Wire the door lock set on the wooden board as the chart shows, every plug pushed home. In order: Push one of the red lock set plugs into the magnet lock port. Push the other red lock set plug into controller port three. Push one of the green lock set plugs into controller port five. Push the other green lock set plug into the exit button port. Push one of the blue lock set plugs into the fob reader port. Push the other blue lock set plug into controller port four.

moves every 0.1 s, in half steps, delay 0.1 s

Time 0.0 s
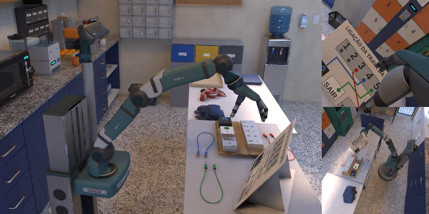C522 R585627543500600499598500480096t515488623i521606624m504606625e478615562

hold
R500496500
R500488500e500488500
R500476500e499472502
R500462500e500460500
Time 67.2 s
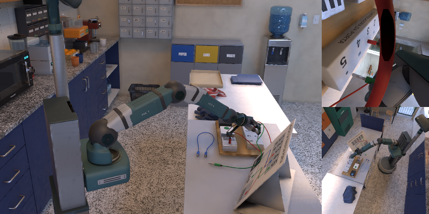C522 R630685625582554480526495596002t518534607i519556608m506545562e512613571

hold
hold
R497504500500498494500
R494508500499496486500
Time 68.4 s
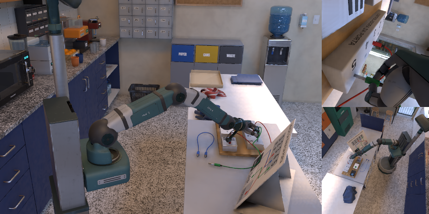C522 R629690625587547482524493597002t518534607i519556608m506545562e513615571

hold
hold
R498502499
R498506499
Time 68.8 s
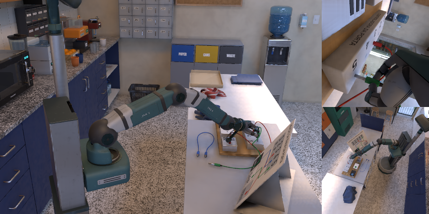C522 R629690625587547482524493597002t518534607i519556608m506545562e513616571

R500508500
R500508500
R498510499
R497512497t501510495i502490494m500500501
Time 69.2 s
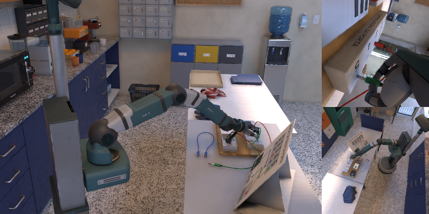C522 R629691625587547482524493597002t518534607i519556608m506545562e513616572

R500514497t501512494i502488493
R500516497t502514492i503487491
R500520497t502516491i502485490
R498516499500500500500t502518490i502483489
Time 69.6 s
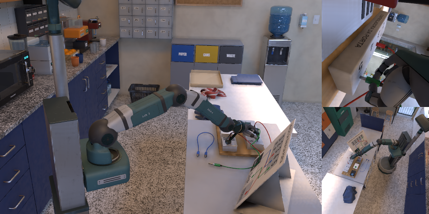C522 R629693625587547482524493597002t518534606i519555607m506545563e514617572

R498516499t503519489i504482488
R498520499
R498522499
R498524499
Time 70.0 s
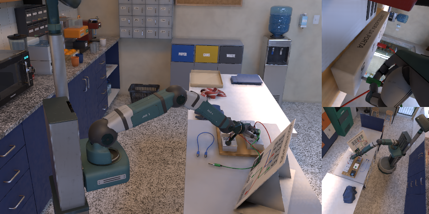C522 R629693625587546482524492597001t517535606i519556607m506545563e514618572

R498526499
R498528499
R498530499
R498526499
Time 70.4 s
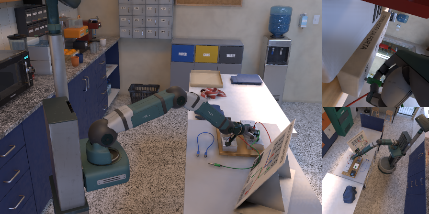C522 R629695625587546482524492597001t516535606i519556607m506545563e514619572

R498522499
hold
hold
R500510497
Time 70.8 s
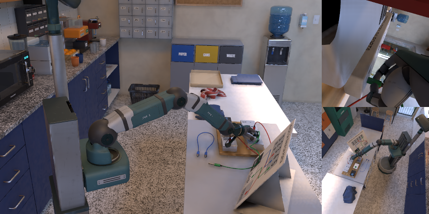C522 R629697625587546482524492597001t516535606i519556607m506545563e515620572

R501502498
R501500498
Rt502515492i503486492
Rt500505498i501495498
Rt500499500i500501500
